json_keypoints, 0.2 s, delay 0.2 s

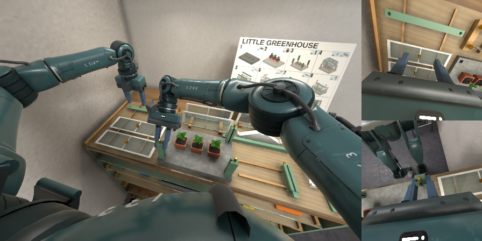R 342 163 111, -62 1 -79, 1 100 0, 21. L 513 348 148, 0 0 -100, 0 -100 0, 64. Base. Camera 108 22 491, 69 20 -70, 27 -96 0
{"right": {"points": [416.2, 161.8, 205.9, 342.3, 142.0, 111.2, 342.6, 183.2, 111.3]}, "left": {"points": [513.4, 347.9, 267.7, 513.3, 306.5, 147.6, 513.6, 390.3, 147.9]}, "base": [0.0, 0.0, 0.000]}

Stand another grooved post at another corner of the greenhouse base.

{"right": {"points": [416.5, 161.7, 204.1, 342.5, 133.3, 109.5, 343.0, 191.7, 109.6]}, "base": [-0.1, 0.1, 0.000]}
